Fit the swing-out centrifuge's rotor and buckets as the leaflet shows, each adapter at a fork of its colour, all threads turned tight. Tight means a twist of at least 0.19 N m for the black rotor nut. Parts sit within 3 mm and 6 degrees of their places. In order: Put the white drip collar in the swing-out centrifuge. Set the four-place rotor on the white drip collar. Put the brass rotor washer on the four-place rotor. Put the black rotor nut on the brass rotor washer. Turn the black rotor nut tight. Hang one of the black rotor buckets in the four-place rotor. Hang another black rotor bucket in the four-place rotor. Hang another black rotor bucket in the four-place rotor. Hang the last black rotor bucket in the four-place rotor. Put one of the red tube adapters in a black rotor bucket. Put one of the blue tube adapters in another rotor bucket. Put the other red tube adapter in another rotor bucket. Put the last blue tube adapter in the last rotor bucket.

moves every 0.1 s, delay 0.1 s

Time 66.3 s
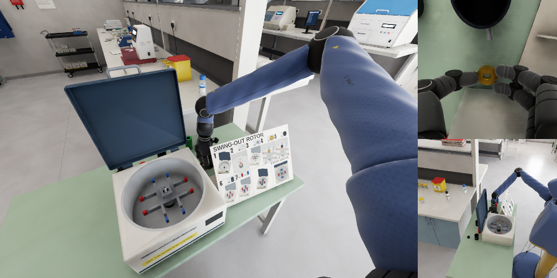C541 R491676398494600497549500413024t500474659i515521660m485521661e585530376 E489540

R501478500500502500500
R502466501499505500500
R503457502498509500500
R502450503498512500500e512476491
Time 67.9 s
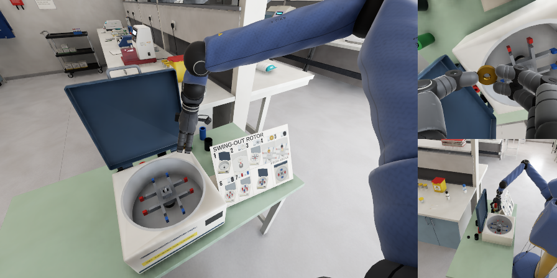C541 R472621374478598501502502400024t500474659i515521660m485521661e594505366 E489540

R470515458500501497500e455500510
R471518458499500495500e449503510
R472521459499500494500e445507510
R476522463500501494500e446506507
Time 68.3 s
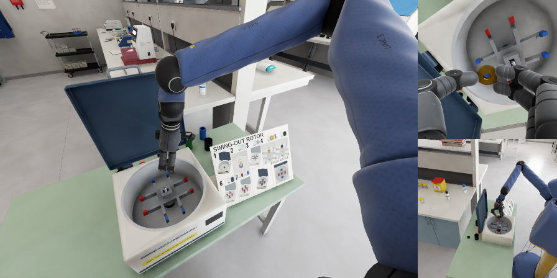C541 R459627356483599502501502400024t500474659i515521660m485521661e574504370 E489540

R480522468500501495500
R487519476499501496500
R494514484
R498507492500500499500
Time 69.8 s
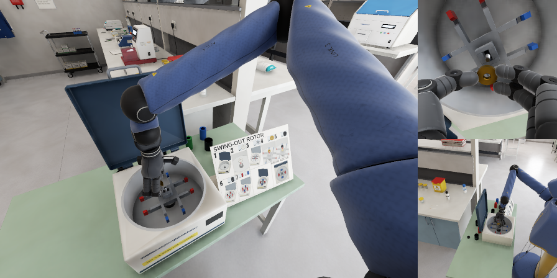C541 R451640341492600501499501400024t500474659i515521660m485521660e550509373 E489540

R505499499
R511500499
R513502499
R511504499
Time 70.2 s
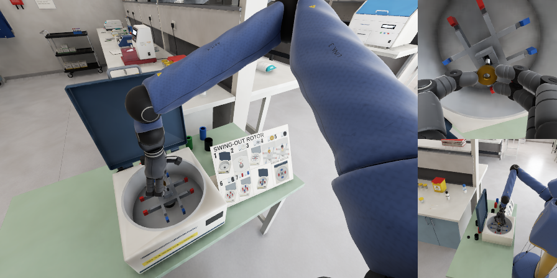C541 R455640341492600501499501400024t500474659i515521660m485520660e553509373 E489540

R505503499
hold
hold
hold
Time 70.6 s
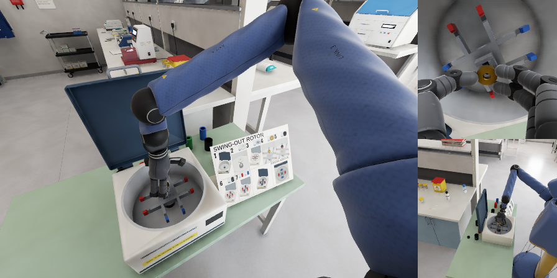C541 R457641341492600501499501400024t500474659i515521660m485520660e555510373 E489540

R500501498
R500504498
R500505499e499503501
R499505499
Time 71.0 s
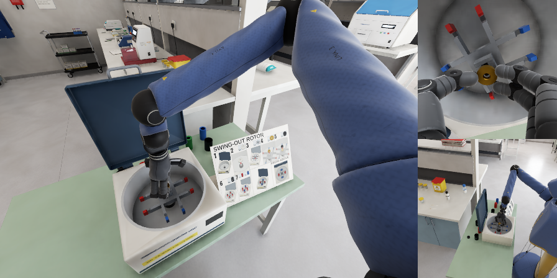C541 R457643341492600501499501400024t500474659i515521660m485520660e555511374 E489540

R499506499
R500508499
R500509499
R500509499
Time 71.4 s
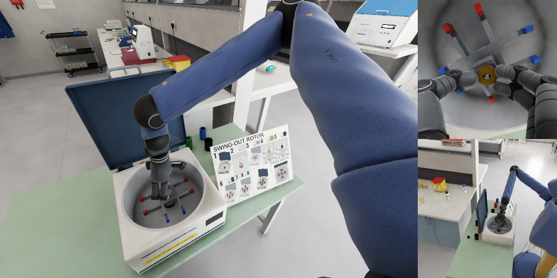C541 R457646341492600501499501400024t500474659i515521660m485520660e554513374 E489540

R499505499
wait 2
Rt500502499i500498499m500498499
Rt500500499i500500501m500499500
Rt500498500i500502500m500502500
Rt500497500i500503500m500503500
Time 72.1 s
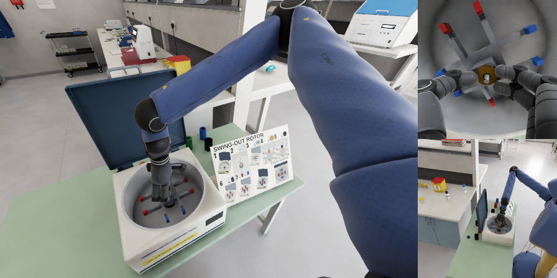C541 R457649341492600501499501400025t500473659i515521661m485520660e553515375 E489540

Rt500496500i500506500m500506500
Rt500494500i500509500m500510500
hold
Rt500497500
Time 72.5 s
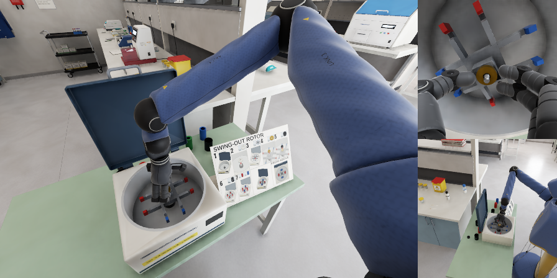C541 R457648341492600501499501400037t500468659i515528661m485528660e553515375 E489540

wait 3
Rt500501500
hold
hold
R500493499
R500486499
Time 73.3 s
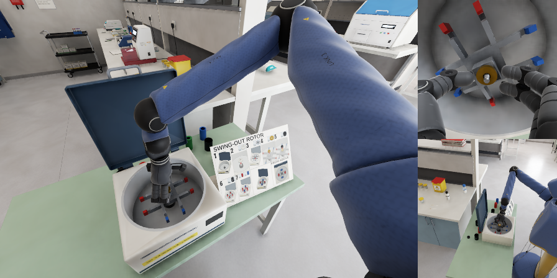C541 R457648341492600501499501400042t500467659i515531660m485531660e553515375 E489540

R499480498
R499479498e506485495
R499481499
R499485499
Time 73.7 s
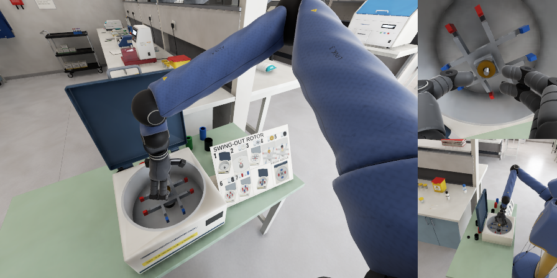C541 R457641340492600501499501400042t500467659i515531660m485531660e555509373 E489540

R499491499
hold
hold
hold
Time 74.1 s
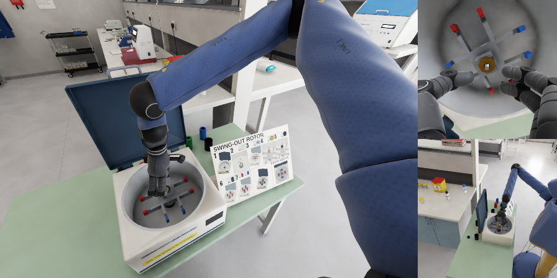C541 R457637341492600501499501400042t500467659i515531660m485531660e556506372 E489540

R500499499t500498502i500503502m500502502
Rt500490510i500515512m500515512
Rt500465520i500536519m500536519
Rt500452517i500545516m500545516
Rt500458508i500538507m500538507
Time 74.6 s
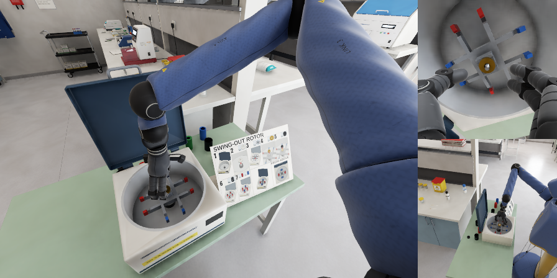C541 R457637341492600501499501400088t500445675i515556677m485556677e556506372 E489540

Rt500478500
R499499499t500487497i500513498m500513498
Rt500493498
hold
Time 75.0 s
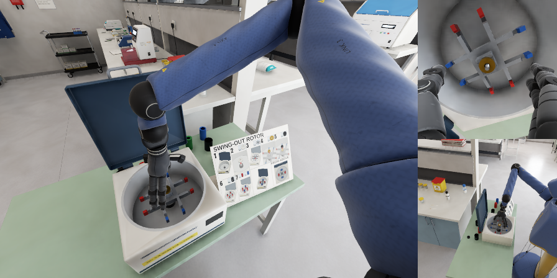C541 R457637341492600501499501400152t500411678i515588679m485588679e556506372 E489540

hold
R497493506t500509500i500491500m500492500
R495485514499501500500t500512500i500488500m500488500
R493479525t500511499i500490499m500489499
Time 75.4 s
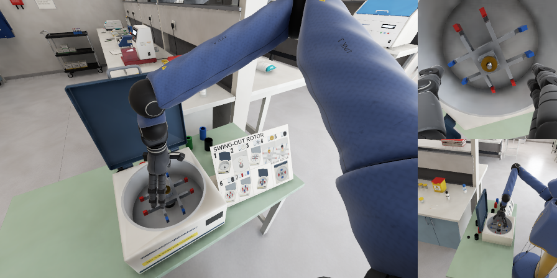C541 R456635343492600501499501400150t500413677i515585679m485585679e557506372 E489540

R491477533500501499500t500509499i500491499m500490499e504489495
R489479537t500507500i500490500m500489500e499489495
R489482536501500499500t500507500i500489500m500488500e497491496
R492487529501500499500t500506500i500489500m500488500
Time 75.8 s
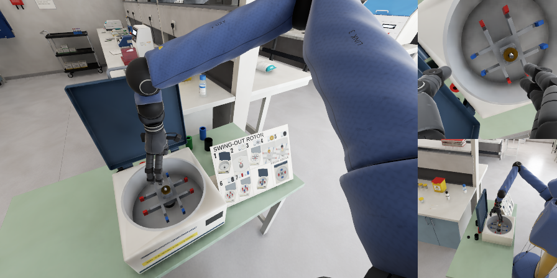C541 R452626358493600500498500400124t500425677i515572678m485571678e559501370 E489540

R494491520t500507500i500489500m500488500
R497495510t500507500i500489500m500488500
Rt500508500i500488500m500488500
R499499499t500508500i500489500m500488500
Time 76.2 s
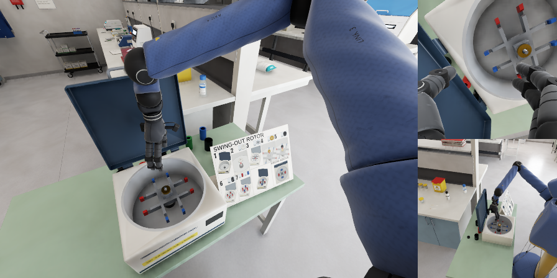C541 R451623365494600500498500400102t500433677i515559678m485556678e558499369 E489540

Rt500509500i500488500m500488500
R499499499500500499500t500509500i500488500m500488500
Rt500509500i500488500m500488500
Rt500509500i500488500m500488500
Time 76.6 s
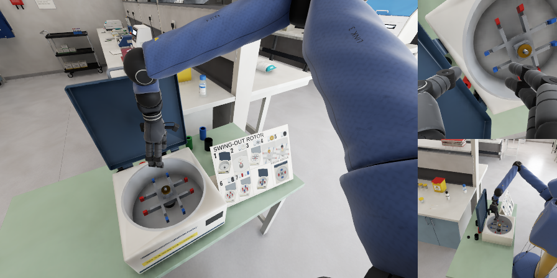C541 R450624365495600501498500400077t500444677i515545678m485542678e557499369 E489540

Rt500511500i500490500m500495500
Rt500512500i500495500m500495500 B499501499
Rt500512500i500496500m500498500 B496503497
Rt500507500i500499500m500499500 B493506494
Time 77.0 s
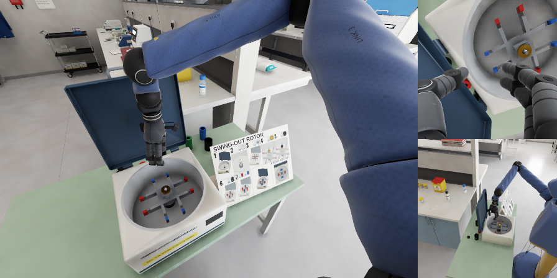C541 R450624365495600501498500400055t500457677i515535678m485534678e557499369 E489540

Rt500505499i500493499m500494499 B489510491
Rt500504500i500499500m500499500 B485514488
Rt500506499i500495499m500496499 B482517485
Rt500512497i500493498m500493498 B479520483
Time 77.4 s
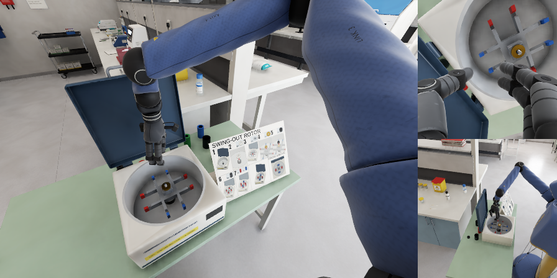C541 R450623365495600501498500400044t500464676i515531678m485531678e556499370 E489540

Rt500501500i500502500m500502500 B475523480
R499499499m500504501 B471527477
B468530474
B466532472
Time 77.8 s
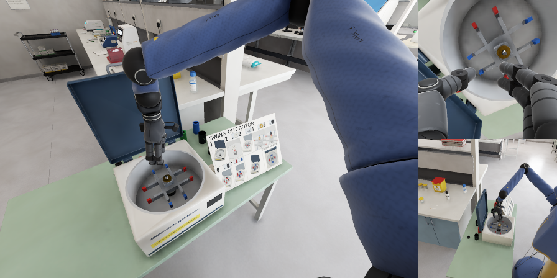C541 R450623365495600501498500400041t500467676i515531678m485531678e556499371 E489540

B463535470
B460538467
B458540465
B456542464
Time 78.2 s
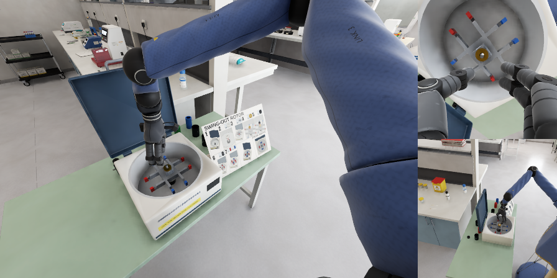C541 R450623365495600501498500400043t500466676i515532678m485532678e556499372 E489540

B454544462
B452546460
B451548459
B450549458
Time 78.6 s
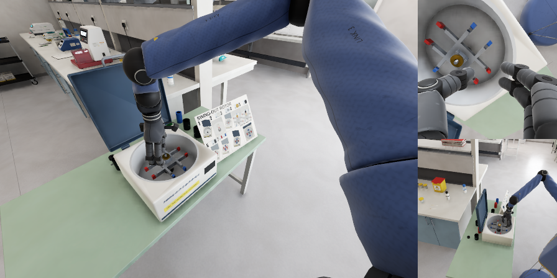C541 R450623365495600501498500400043t500466676i515532678m485532678e556499373 E489540

B448550458
B447551457
B447552456
B447552456
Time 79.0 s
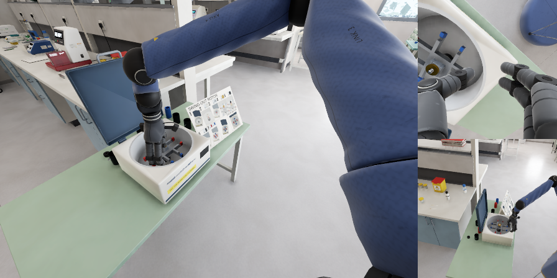C541 R450623365495600501498501400043t500466676i515532678m485532678e556499374 E489540

B447552456
B447551456
B447551456
B448551456
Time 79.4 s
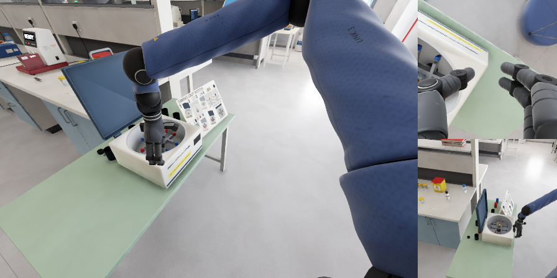C541 R450624365495600501498501400043t500466676i515532678m485532678e556499374 E489540

B449550457
B450548459
B451547460
B452546461
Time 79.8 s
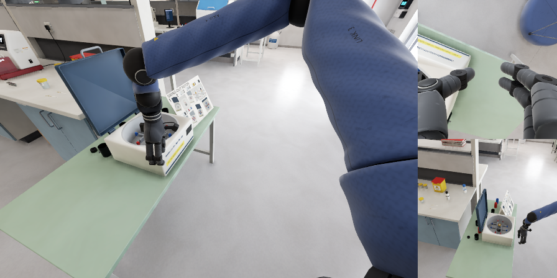C540 R450624366495600501498501400043t500466676i515532678m485532678e556499373 E489540

B454544462
B457542464
B459540466
B461537468
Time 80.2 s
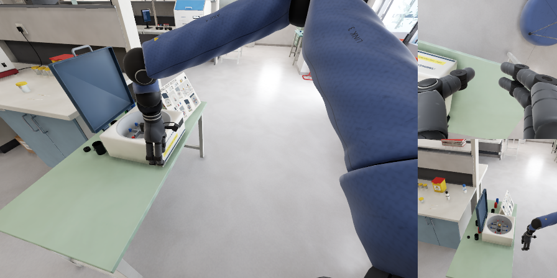C540 R450623366495600501498501400043t500466676i515532678m485532678e557499373 E489540

B464534470
B467531473
B469529475
B472526478
